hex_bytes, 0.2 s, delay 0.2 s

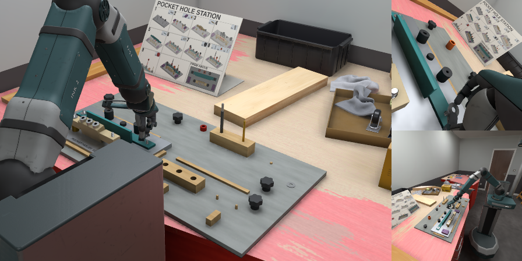R -133 717 1204, 0 100 0, 25 0 97, 11, tips 17 25 106, 19 58 109, 7 45 64. Base. Camera 779, 1 50 87, 100 -1 0

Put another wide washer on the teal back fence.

7F3815876771817833FFF800800800800800800800800800800800800
